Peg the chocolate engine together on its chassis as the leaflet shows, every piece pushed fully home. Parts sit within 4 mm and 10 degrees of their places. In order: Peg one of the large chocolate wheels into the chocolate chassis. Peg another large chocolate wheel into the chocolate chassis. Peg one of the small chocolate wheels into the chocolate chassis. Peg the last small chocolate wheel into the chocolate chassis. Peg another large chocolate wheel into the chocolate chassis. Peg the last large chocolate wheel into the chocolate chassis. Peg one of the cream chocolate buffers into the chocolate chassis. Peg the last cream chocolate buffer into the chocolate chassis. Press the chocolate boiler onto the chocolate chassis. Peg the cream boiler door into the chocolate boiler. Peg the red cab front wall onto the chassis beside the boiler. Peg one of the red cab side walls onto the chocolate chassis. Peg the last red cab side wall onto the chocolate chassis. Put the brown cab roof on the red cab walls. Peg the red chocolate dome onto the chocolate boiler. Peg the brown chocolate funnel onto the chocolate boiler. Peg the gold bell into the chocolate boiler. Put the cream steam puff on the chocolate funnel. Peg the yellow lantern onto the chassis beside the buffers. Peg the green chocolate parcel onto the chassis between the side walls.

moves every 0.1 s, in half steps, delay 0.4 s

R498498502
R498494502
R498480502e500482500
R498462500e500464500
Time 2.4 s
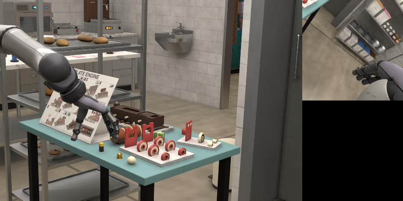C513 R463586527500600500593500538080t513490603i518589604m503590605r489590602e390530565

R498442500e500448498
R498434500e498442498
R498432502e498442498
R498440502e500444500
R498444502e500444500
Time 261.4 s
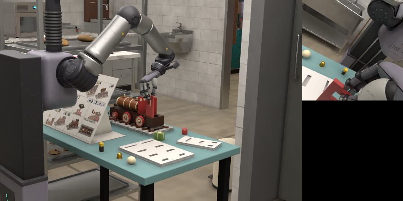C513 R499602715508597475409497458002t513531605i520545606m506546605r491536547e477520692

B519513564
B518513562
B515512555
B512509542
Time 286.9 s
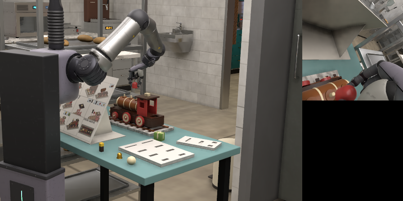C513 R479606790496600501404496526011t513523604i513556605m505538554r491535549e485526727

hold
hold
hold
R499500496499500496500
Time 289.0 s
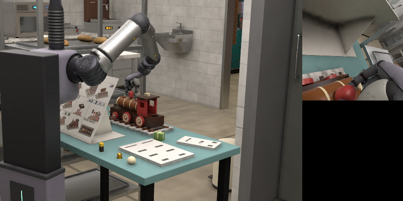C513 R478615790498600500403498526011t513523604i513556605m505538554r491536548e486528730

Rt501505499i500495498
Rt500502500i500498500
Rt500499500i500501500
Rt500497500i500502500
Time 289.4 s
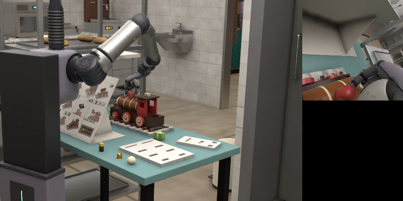C513 R478616790498600500403498526011t513523604i513556605m505538554r491536548e486529730

R498498500t500496500i500503500
Rt500495500i500504500
Rt500495500i500506500m500499504r500499503
Ri500504500m500499506r500498505
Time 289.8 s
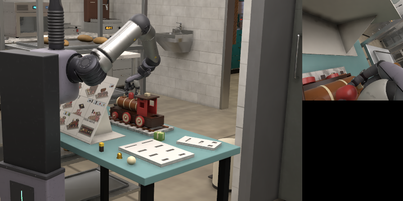C513 R478617790498600500403498526012t513522604i513557606m505538554r491536548e487530730

Rm500499506r500498506
Rm500500504
R498498498t500499500m500500503r500500503
R498494498
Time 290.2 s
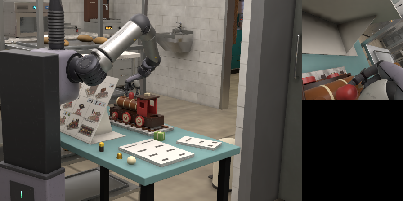C513 R478617790498600500403498526020t513517604i513562605m505537556r491535549e487529730

R498478498
R495456505t500496500i500504500
R487434527502504500500t500495500i500505500
R475424558506508499500e464476514
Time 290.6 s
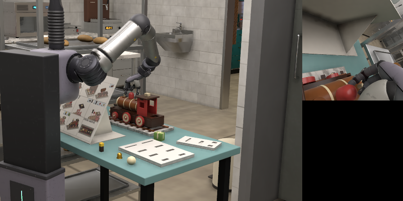C513 R478617790498600500403498526021t512516604i513563605m505536562r491534555e487529730

R459434600509514496500
R446454634513520493500
R438476656515526493500
R434492665517530492500
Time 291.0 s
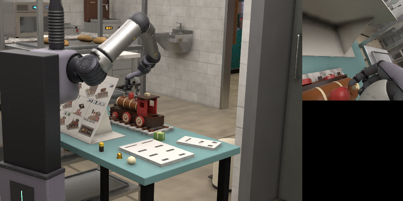C513 R477610792498600501404498527027t512512604i513567605m505536562r491534555e484526730

R434512665519532492500
R433534661520532490500
R440570643520530490500
R447600621518528490500
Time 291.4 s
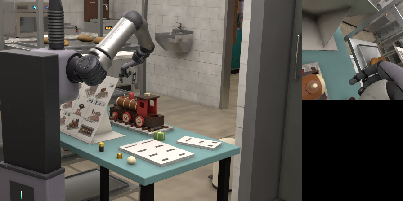C513 R470603813502600507407500537029t512511604i513568605m505536562r491534555e475529741

R464618585514524491500
R478618552512518491500
R489602525509512494500
R494578509505508497500
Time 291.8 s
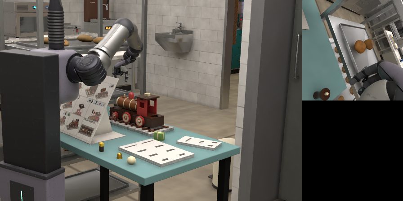C513 R461609839510598515415500552029t512511604i513568605m505536562r491534555e466541756

R498548502
hold
hold
hold
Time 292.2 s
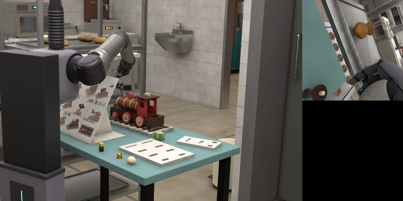C513 R457627848515597520420500560029t512511604i513568605m505536562r491534555e464552761

hold
hold
hold
hold
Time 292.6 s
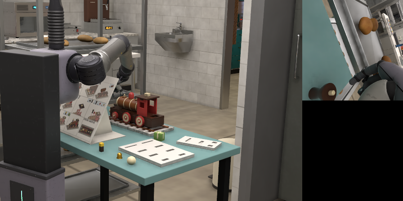C513 R457631848516597520421500561029t512511604i513568605m505536562r491534555e465554762

R499498496
hold
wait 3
R496516499
R494532499
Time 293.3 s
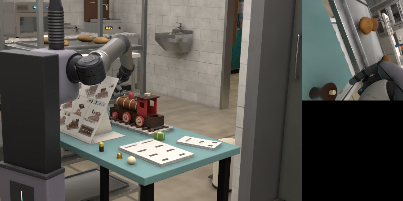C513 R458631848516597520421500561029t512511604i513568605m505536562r491534555e465553762

R494542499
R496542499t500501500
R498536498500500498500t500506500i500495500m500500499r500500499
R498528498t500502500i500498500m500500501r500500501
R498516498t500505500i500496500m499500500r500500499
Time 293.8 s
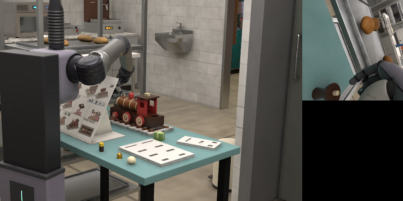C513 R457635848516597520421500561029t512511604i513568605m505536562r491534555e465556762

R498508498t500498500i500501500m500500501r500500501
Rt500498500
Rt500503500i500496500
hold
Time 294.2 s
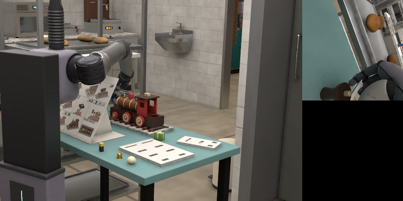C513 R457640848516597520421501561024t513514604i513565605m505536562r491534555e465560763

Rt500505500i500495500
Rt500504500i500495500
Rt500504500
Rt500501500i500498500
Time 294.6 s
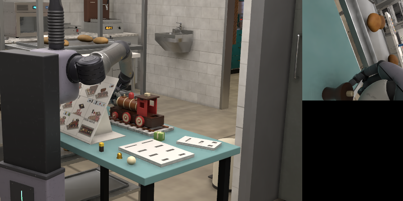C513 R457641848516597520421501561020t513516604i513562606m505536563r491534556e465560763

Rt500505499i500494498m500500498r500500498
Rt501506499i501493498m500500497
Rt501508498i501492498r500500497
Rm500500497
Rt500507499m500500497r500500498
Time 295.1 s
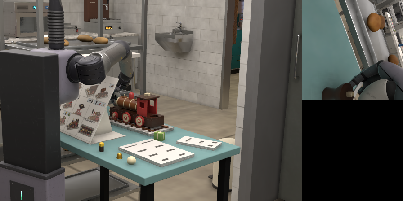C513 R457641848516597520421501561016t513519605i513559605m506536562r491534556e465560763

Rr500500498
Rm500500497r500500498
hold
Rm500500498r500500498
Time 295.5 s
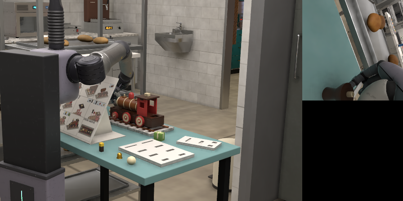C513 R457641848516597520421501561015t513519604i513558605m506536558r491534553e465560763

hold
R498490498
R498480498m500501499r500501499e494484499
R498462498500496500500e495476497
R498444498500492500500e493466493
R500414498500484500500
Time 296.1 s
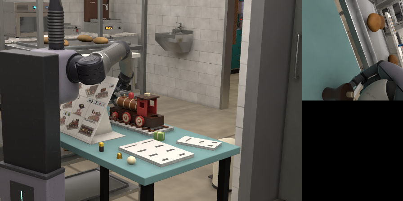C513 R457641848516597520421501561015t513519604i513558605m506536555r492534549e465560763

R500386498500476500500
R501360494500464500500
R503346483500456498500
R508344462500446498500
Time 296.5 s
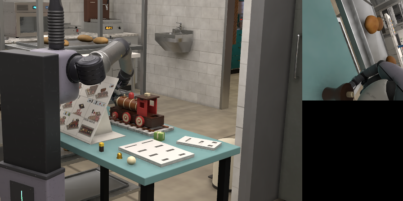C513 R457635848516597520419501559016t513519604i513558605m506537554r491535549e464555762

R515352436500442498500
R525378403500438498500
R533408375500438500500
R539444351500438500500e551418412
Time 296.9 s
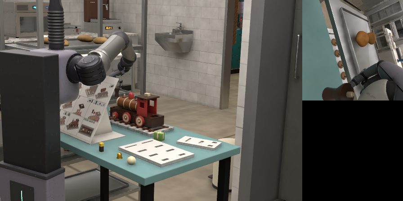C513 R457610846511597524408501539016t513519604i513558605m506537554r491535549e465546759

R539472341500440500500
R538494337498446500500
R537512341498452500500
R529534372498464500500
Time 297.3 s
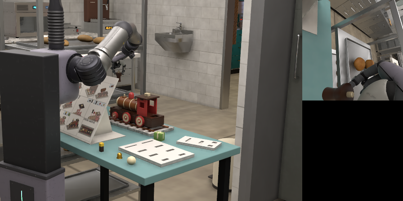C513 R461595832505596526401502511016t513519604i513558605m506537554r491535549e471533748

R518552410498474500500
R508560449
R501554477
R500538492
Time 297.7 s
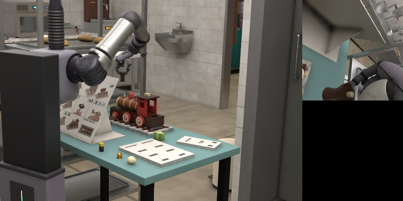C513 R468594807497596527402502482016t513519604i513558605m506537554r491535549e480525733

hold
hold
hold
hold
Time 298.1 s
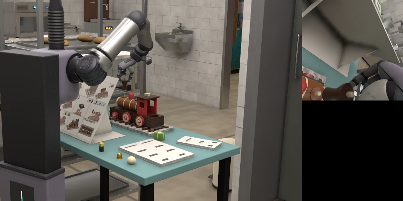C513 R469602798495596526404502474016t513519604i513558605m506537554r491535549e483527731

hold
hold
R496498501
hold
hold
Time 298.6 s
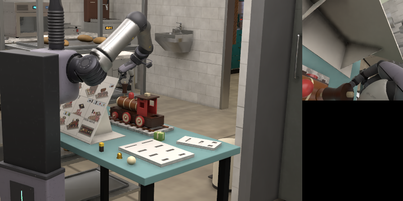C513 R469604798495596526404502473016t513519604i513558605m506537554r491535549e483527731

R496500503
R498502502
R498504502
R498504500
R498504500
R498504498
R498508498
R498510498
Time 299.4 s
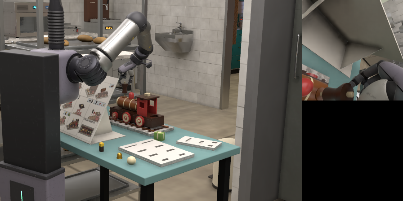C513 R469605799495596526404502473016t513519604i513558605m506537554r491535549e483528732

R498510498
hold
hold
hold
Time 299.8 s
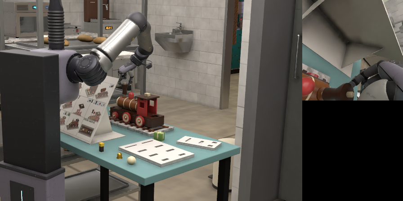C513 R469606799495596526404502473016t513519604i513558605m506537554r491535549e484528732

hold
R496500501
R496504501
R496510501
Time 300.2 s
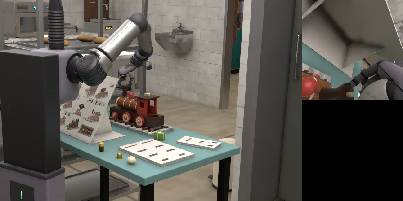C513 R470607799495596526404502473016t513519604i513558605m506537554r491535549e484528732

R496514501
hold
R498506500t501506499i500495500
Rt500502500i500499500
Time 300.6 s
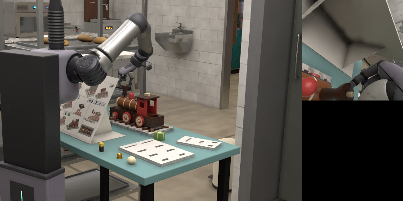C513 R469607799495596526404502473016t513519604i513558605m506537554r491535549e484529733

Rt500499500i500501500
R498498498t499497500i500503500
R498496498t500496500i500504500
Rt500495500i500505500
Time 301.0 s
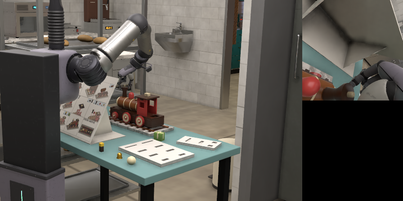C513 R469609799495596526404502473014t513520604i513557605m506537554r491535549e484529733

Rt500494500i500506500m500499503r500499503
Rm500500505r500499504
Ri500503500m500499506r500499505
Rm500500505r500500504
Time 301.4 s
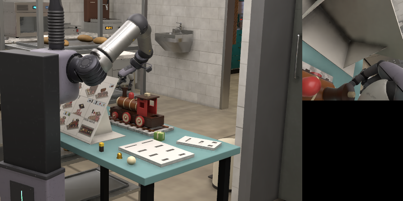C513 R469609799495596526404502473020t512517604i513561605m506537554r491535549e484529733

hold
R498496500
R498480500
R499462496t500505500i500496500m500500501
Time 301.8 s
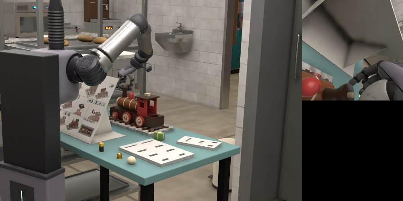C513 R469609799495596526404502473027t512512604i513566605m506536560r492534554e484529733

R509450474498498498500i500495500e492470471
R521448445494498499500t500505500i500495500e496464452
R538468406489496498500t500501500i500499500
R552490377485494497500t501505499i501495499m500500499r500500499
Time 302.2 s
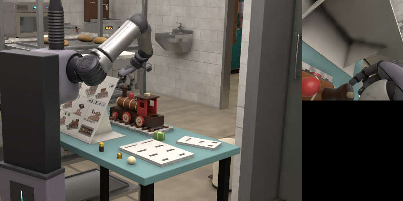C513 R469607799495596526404502473027t512512604i513566605m506537562r492534555e484528732

R561512359481490496500t500502500i500498500m499500500r500500501
R566524354476490495500t500503500i500497500r500499500
R565530350476488493500t500500501i499500500r500500501e514490432
R563530352476490493500t500503499i500496499r500500499e509490435
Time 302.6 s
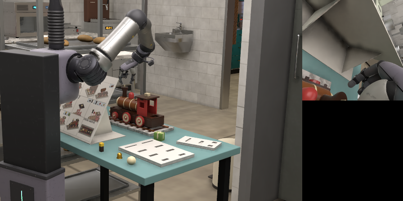C513 R475601786496598521404502472019t513517604i513561605m506537562r492534555e484523723

R559528361480490494500t500499500i500501500r500500501e508494439
R550526377483492495500t500499500
R533518413
hold
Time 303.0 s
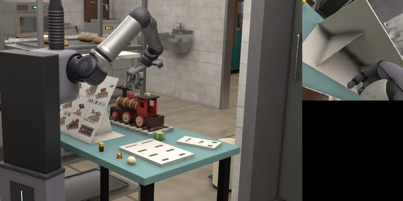C513 R484605766497599511406501467016t513519605i513559605m505537562r492534555e487521711

R507504482r500500499
R501500496
hold
hold
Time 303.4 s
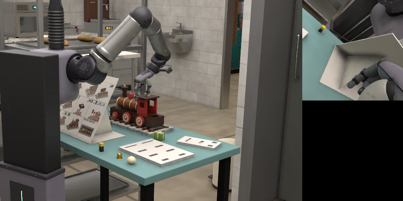C513 R492608747499600504407500463016t513519604i513560605m505537562r492534556e488521704

hold
B499500500
B493499500
B482499500
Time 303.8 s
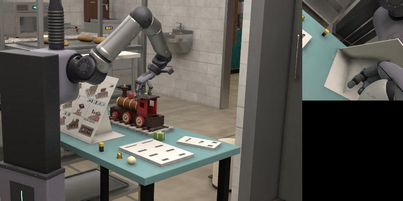C513 R493609746499600502407500463017t513519605i513560605m505537562r492534555e488521703

B469498500
B458497500
B449496499
B442496499
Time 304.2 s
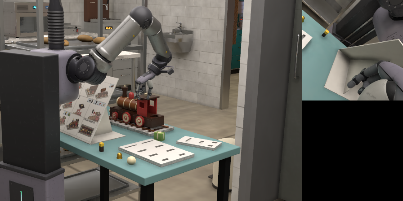C513 R492609744499600502407500463017t513519605i513560605m505537562r492534555e487521700

B438495500
B437495500
B439496499
B444496499
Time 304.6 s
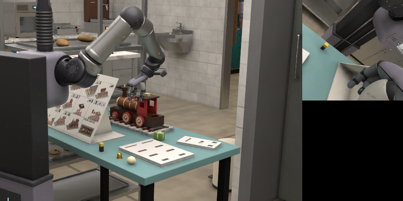C513 R482609723499600502407500463017t513519605i513560605m505537562r492534555e477521681

B451496500
B460497500
B472498500
B485499500
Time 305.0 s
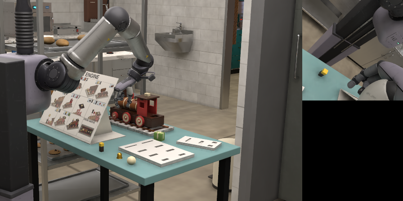C513 R469608699500600503407500463017t513519605i513560605m505537562r492534555e465521657

hold
hold
hold
hold
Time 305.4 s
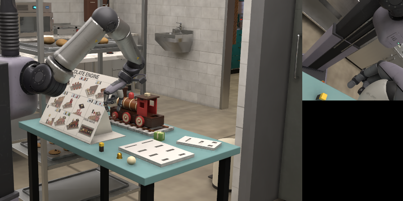C513 R463608687500600503407501463017t513519605i513560605m505537562r492534555e459521646

hold
hold
hold
hold
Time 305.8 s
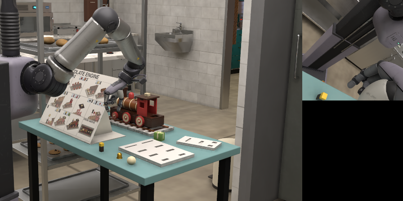C513 R464609688499600502407500463017t513519605i513560605m505537562r492534555e459521646

R508532480
R518568458
R528602437498500498500
R532618428496498499500
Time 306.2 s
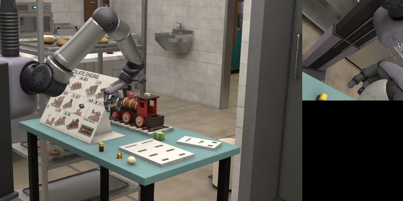C513 R464609688499600502407500463017t513519605i513560605m505537562r492534555e459521646

R531614432
R523600442
R516580460
R509562474
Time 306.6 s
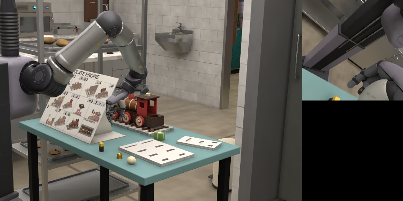C513 R468622680500600501407500463017t513519605i513560605m505537562r492534555e464526645

R503538487
hold
hold
hold
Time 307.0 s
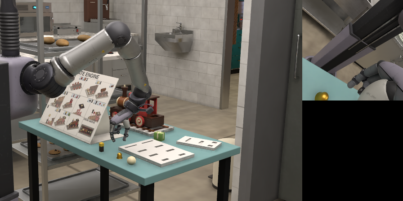C513 R471637672500600500407500463017t513519605i513560605m505537562r492534555e470534645

hold
R496516501
R496532501
R496544501
R498544500t500502500i499498500
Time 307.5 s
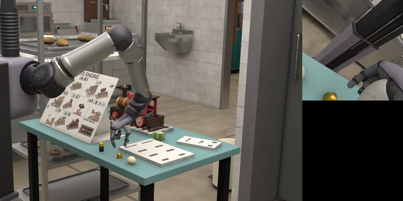C513 R471639671500600500407500462017t513519605i513560605m505537562r492534555e471536646

R498536500t500505499i500497499m501500499
R498528500t500502500i500498500m501500500
Rt500503500i500497500
Rt500499501i500500501
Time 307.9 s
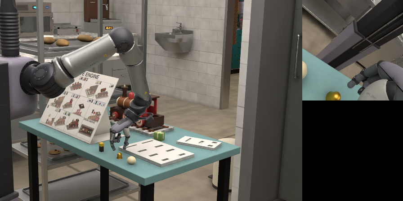C513 R471644671500600500407500462017t513519605i513560605m505537562r492534555e473540648

R498502500t500503499i500497499
Rt500503500i500497500
Rt500505500i500496500
hold
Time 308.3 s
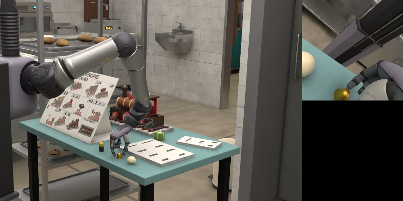C513 R471649671500600500407500462012t513522604i513557605m506537562r492534555e474542649

Rt500499500
Rt500503499i500496499m500500499
Rt500505499m500500497r500500498
Rt501506499i501495499
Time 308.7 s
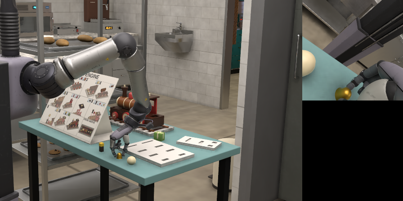C513 R471649671500600500407500462008t513525605i513554605m506537562r492534555e475542649

Rm500500497r500500497
Rt501505499i501495499m500500497
Rt500506499r500500498
Ri500494498m500500498r500501498
